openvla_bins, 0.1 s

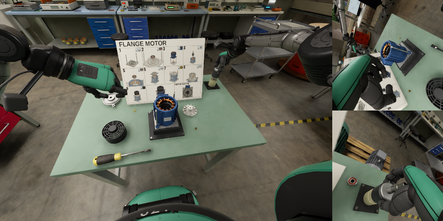R 322 -252 691, -4 64 77, 10 -76 64, 38, tips 15 20 124, 25 73 125, 6 73 125, -10 41 58, -21 40 52. L -178 -46 376, -5 31 95, -100 4 -6, 12, tips 17 -28 106, 18 -66 108, 7 -44 74, -10 -40 66, -21 -39 60. Base. Head -9 42. Camera 481, 2 -64 -77

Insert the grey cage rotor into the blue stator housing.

127 126 126 128 128 128 63 128 128 128 128 128 128 128 128 128 128 128 128 128 128 128 128 128 128 128 128 128 32 128 128 128 128 128 128 128 128 128 128 128 128 128 128 128 128 128 128 128 128
